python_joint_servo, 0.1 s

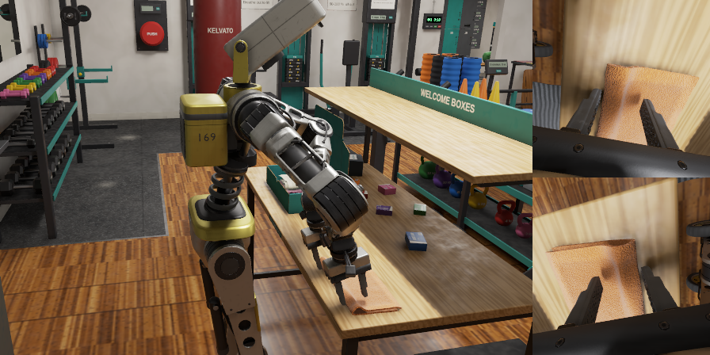R joints 46 69 -101 124 -155 56 168, 284 -273 31, 26 -1 -97, -97 -2 -26, 51. L joints 67 -9 -121 93 48 -73 29, 286 -85 31, 28 0 -96, 96 0 28, 52. Torso joints 485. Base. Camera -219 -1322 750, 23 92 -33, 97 -24 2
right.servo_j([0.801, 1.213, -1.763, 2.168, -2.703, 0.976, 2.934])
right.gripper.move(0.051)
left.servo_j([1.175, -0.150, -2.113, 1.621, 0.845, -1.272, 0.505])
left.gripper.move(0.052)
torso.move(0.485)
base.move(0.000, 0.000, 0.000)

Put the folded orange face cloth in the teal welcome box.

right.servo_j([0.859, 1.257, -1.756, 2.228, -2.581, 1.019, 2.803])
right.gripper.move(0.056)
left.servo_j([1.210, -0.127, -2.067, 1.691, 0.900, -1.307, 0.497])
left.gripper.move(0.057)
